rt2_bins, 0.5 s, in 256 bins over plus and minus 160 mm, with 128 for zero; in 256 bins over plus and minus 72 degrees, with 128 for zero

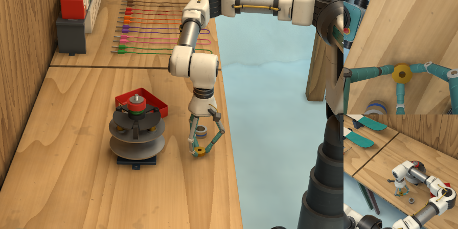R 449 1 15, 0 0 -100, 99 -13 0, 28, tips 0 -19 197, 19 13 199, -18 10 198. Camera 689 1416 1082, -9 -83 -55, -100 9 2

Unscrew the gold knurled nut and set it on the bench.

0 128 128 138 128 128 127 204 127 106 135 161 146 144 97 142 142
